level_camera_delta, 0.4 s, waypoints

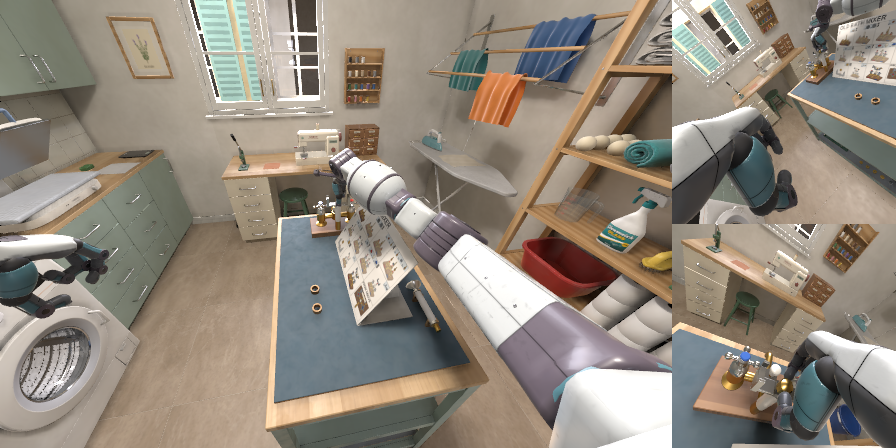R 15 517 873, -1 100 -1, 9 1 100, 10, tips 24 35 133, 26 78 135, 8 54 92. L -496 363 272, 0 100 -1, -12 -1 -99, 17, tips 24 -32 133, 25 -85 135, 8 -54 93. Base. Camera 706, 0 59 81, 100 0 0

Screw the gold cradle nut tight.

R499500501501489499504t500496500i500503500m500500500 L500500500500500500501t500499500i500500500m500500500 B500500500
